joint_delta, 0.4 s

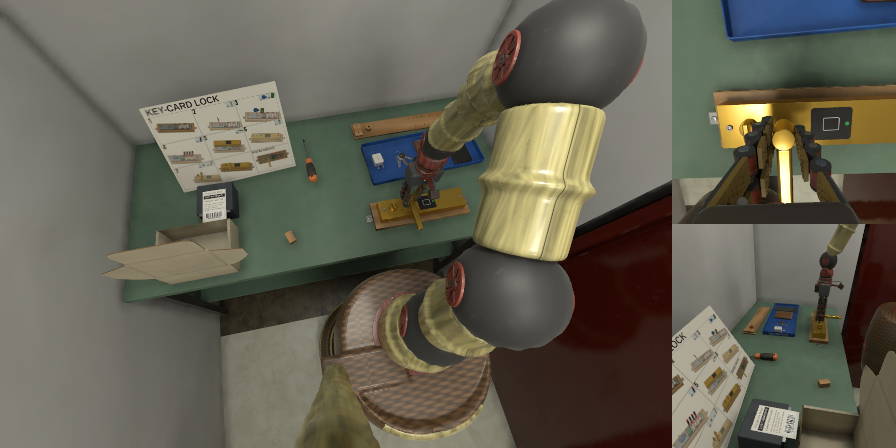R joints 19 5 42 109 1 23 -22, 430 -133 109, 1 1 -100, 3 -100 -1, 24. Torso joints 326. Base. Camera 34 180 943, 38 -7 -92, -17 -99 0

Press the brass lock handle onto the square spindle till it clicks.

R500501501499499499501476 B500500500
